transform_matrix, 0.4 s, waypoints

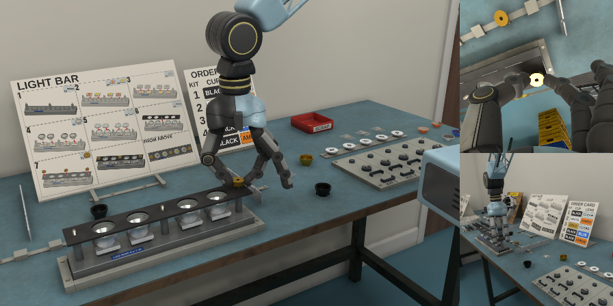R 483 399 911, -1 1 -100, -25 -97 -1, 19, tips 0 -22 175, 30 95 176, 0 20 178, -30 95 176. Base. Camera -289 663 1308, 88 -28 -39, -32 -95 -4
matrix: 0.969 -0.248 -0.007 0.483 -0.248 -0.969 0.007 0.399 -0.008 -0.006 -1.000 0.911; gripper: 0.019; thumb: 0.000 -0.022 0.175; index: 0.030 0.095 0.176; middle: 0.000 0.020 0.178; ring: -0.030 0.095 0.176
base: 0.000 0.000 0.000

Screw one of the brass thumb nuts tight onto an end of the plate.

matrix: 0.969 -0.249 -0.005 0.484 -0.249 -0.969 0.008 0.399 -0.007 -0.006 -1.000 0.906; gripper: 0.004; thumb: 0.000 -0.007 0.169; index: 0.030 0.095 0.175; middle: 0.000 -0.005 0.167; ring: -0.030 0.094 0.176
